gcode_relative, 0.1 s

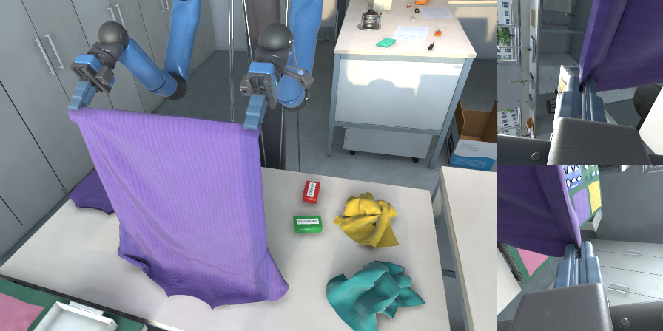R 720 -227 1361, 89 0 -46, 46 0 89, 4. L 720 222 1362, 89 0 -46, -46 0 -89, 4. Base. Camera 1247 420 1713, -72 -30 -63, -32 95 -8

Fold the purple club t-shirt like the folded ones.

T1 G91 G1 X-9.0 Y0.0 Z-8.9 A0.0 B1.2 C0.0 S5.9
T2 G91 G1 X-8.6 Y-0.2 Z-8.6 A-0.1 B1.2 C0.0 S6.0
